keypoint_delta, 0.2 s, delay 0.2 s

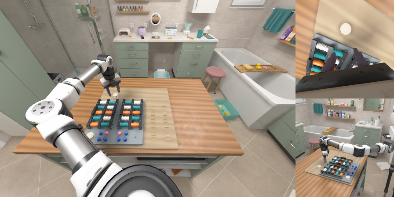R -229 487 556, 1 100 0, 80 -1 61, 54. Base. Camera 588, 0 70 71, 100 0 0

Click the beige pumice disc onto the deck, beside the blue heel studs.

R479523555499500502499500502
